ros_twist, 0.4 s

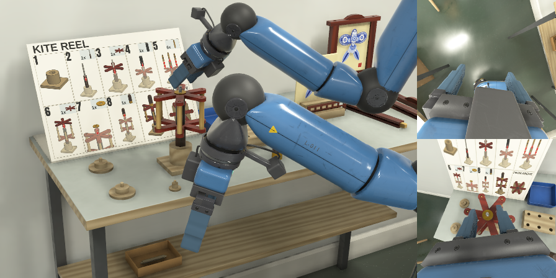R 621 -356 226, 55 -45 -71, -63 -78 1, 44. L 561 171 154, 26 -4 -97, -14 -99 0, 94. Base. Camera 525 1033 675, 2 -92 -40, -100 -3 1

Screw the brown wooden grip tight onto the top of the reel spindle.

right_twist: {linear: {x: -0.010, y: 0.009, z: 0.082}, angular: {x: 0.00, y: 0.00, z: 0.00}}
right_gripper: {position: 0.044}
left_twist: {linear: {x: 0.000, y: 0.000, z: 0.000}, angular: {x: 0.00, y: 0.00, z: 0.00}}
left_gripper: {position: 0.094}
cmd_vel: {linear: {x: 0.000, y: 0.000}, angular: {z: 0.000}}
